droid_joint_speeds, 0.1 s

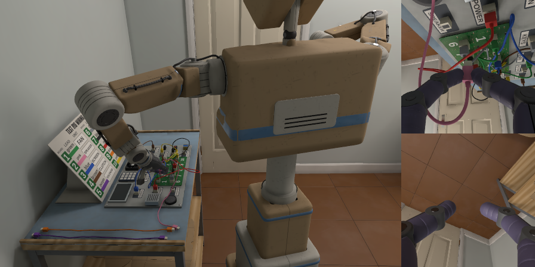R joints 111 43 -112 135 -72 -4 75, 322 -253 231, 17 4 -98, -26 97 0, 26, tips 0 -21 146, 0 21 147. L joints 80 122 -142 128 -4 1 -48, 173 414 121, 57 -32 -76, 49 87 0, 5, tips 0 11 145, 0 -11 146. Torso joints 659. Base. Camera -842 430 772, 88 -16 -45, -20 -98 -5

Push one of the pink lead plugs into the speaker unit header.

[-0.03, -0.01, -0.01, -0.03, 0.01, -0.03, -0.02, 0.80, 0.000, 0.000, 0.000, 0.000, 0.000, 0.000, -1.02, -0.81, 0.01, 0.10, 1.32, -0.34, 0.17, 1.00, 0.000, 0.061, 0.040, 0.000, -0.070, 0.060, 0.009, 0.000, 0.000, 0.00]
